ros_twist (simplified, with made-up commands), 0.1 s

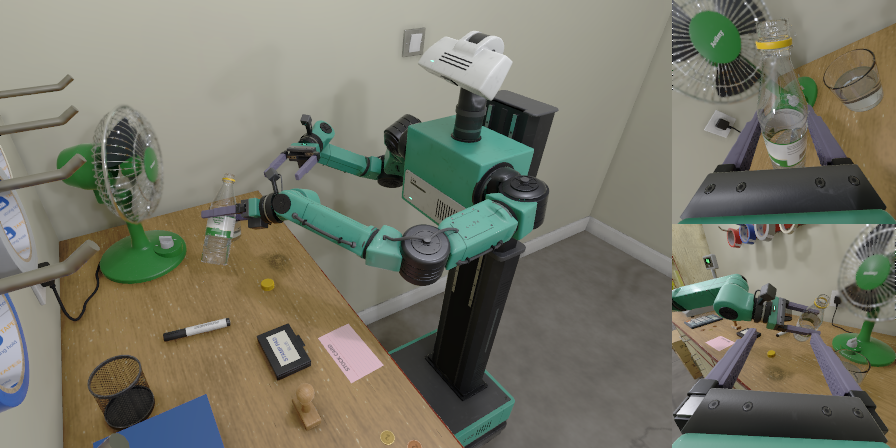R 413 -249 193, 78 62 -7, 61 -79 -13, 80. L 603 -214 144, 69 -66 -30, -66 -40 -63, 57. Camera 759 661 701, -40 -72 -57, -88 48 0

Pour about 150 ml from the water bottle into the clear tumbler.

right_twist: {linear: {x: 0.000, y: 0.000, z: 0.000}, angular: {x: 0.00, y: 0.00, z: 0.00}}
right_gripper: {position: 0.080}
left_twist: {linear: {x: -0.075, y: 0.222, z: 0.014}, angular: {x: -0.27, y: 0.34, z: -0.05}}
left_gripper: {position: 0.052}
